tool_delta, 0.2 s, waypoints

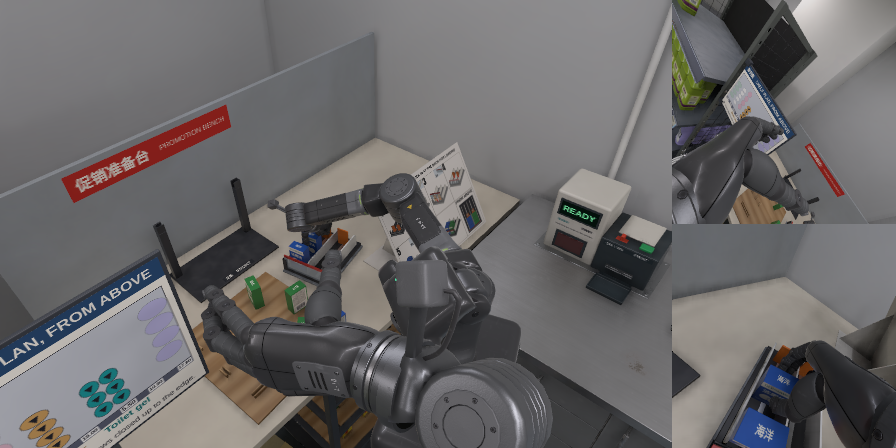R -137 1023 1139, -14 98 13, 53 -4 85, 37, tips 14 21 125, 24 73 126, 6 73 126, -10 41 61, -22 40 54. L -77 331 310, -27 18 94, 95 -11 29, 96, tips 15 12 123, 21 -106 124, 4 -106 125, -13 -107 122, -28 -104 102. Base. Camera 1999, -4 65 76, 100 6 0

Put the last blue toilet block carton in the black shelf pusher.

R500500500500500500501t500500500i500500500m500500500r500499504l500500503 L500500500t500500500m500500500 B500500500
